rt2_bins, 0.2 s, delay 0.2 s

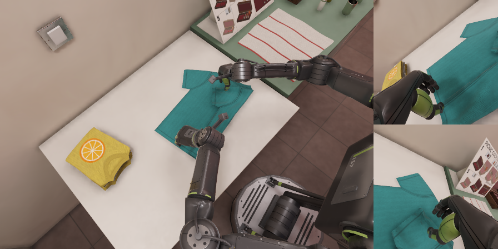R 585 -230 66, -5 3 -100, 76 -65 -6, 33, tips 15 23 124, 21 71 125, 4 71 125, -13 72 122, -28 73 109. L 553 73 62, -5 0 -100, -100 3 5, 33, tips 15 -23 124, 21 -71 125, 4 -71 125, -12 -72 122, -28 -73 109. Base. Camera 349 332 942, 27 -32 -91, -82 -57 -4

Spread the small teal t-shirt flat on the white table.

0 150 125 128 127 125 113 163 128 128 128 128 128 128 128 128 128 128 128 128 128 128 128 142 130 128 127 124 128 161 128 128 128 128 128 128 128 128 128 128 128 128 128 127 128 128 128 128
